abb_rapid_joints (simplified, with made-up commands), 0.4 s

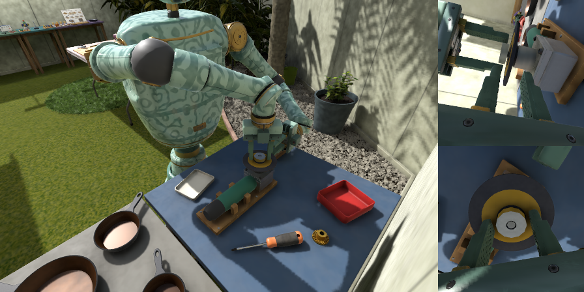R joints 109 -1 -117 86 128 -76 141, 439 45 132, 0 0 -100, 63 78 0, 45. L joints 17 45 -35 96 158 -60 3, 424 128 109, 19 -98 0, 0 -1 -100, 26. Torso joints 345. Base. Camera 832 -382 585, -67 46 -58, 60 80 -5
T_ROB_R: MoveAbsJ [109.1,-1.2,-117.4,85.9,127.5,-75.8,140.6], v10, fine, tool0;
T_ROB_R: g_MoveTo 45.3;
T_ROB_L: MoveAbsJ [17.5,44.7,-35.1,95.6,157.7,-59.5,3.1], v10, fine, tool0;
T_ROB_L: g_MoveTo 25.7;
Set_torso [344.8];
Set_base [0.0,0.0,0.0];

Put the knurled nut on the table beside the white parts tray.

T_ROB_R: MoveAbsJ [109.3,-1.3,-117.7,85.9,127.8,-75.4,142.7], v10, fine, tool0;
T_ROB_R: g_MoveTo 0.0;
T_ROB_L: MoveAbsJ [17.5,44.7,-35.1,95.6,157.6,-59.5,3.1], v10, fine, tool0;
Set_base [0.2,0.2,0.0];
